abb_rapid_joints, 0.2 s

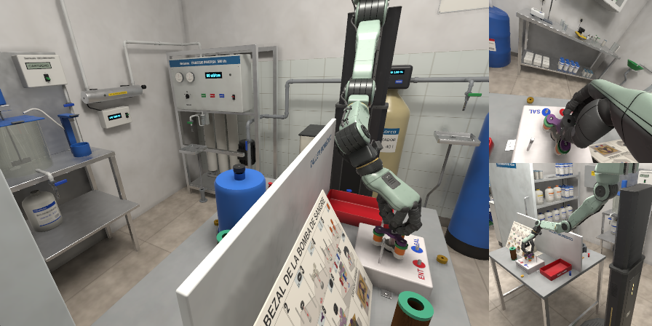R joints -3 40 44 38 -72 -61, 716 172 152, -14 9 -99, 51 86 1, 22, tips 20 34 149, 32 75 151, 9 75 150, -13 52 67. Torso joints 823. Base. Camera 1381 85 576, -80 -46 -38, -47 88 -5
MoveAbsJ [-3.3,39.7,44.0,37.6,-71.9,-61.0], vmax, fine, tool0;
g_MoveTo 22.0;
Set_thumb [19.9,33.8,148.9];
Set_index [31.5,75.1,150.5];
Set_middle [8.5,74.7,149.5];
Set_ring [-13.4,52.1,67.2];
Set_torso [822.6];
Set_base [0.0,0.0,0.0];

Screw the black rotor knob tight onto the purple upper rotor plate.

MoveAbsJ [-3.3,39.9,43.0,37.7,-71.2,-61.5], vmax, fine, tool0;
g_MoveTo 6.7;
Set_thumb [22.8,53.5,143.3];
Set_index [29.1,61.7,145.9];
Set_middle [7.8,68.5,146.5];
Set_ring [-13.3,52.0,67.5];
Set_base [-0.1,0.0,0.0];
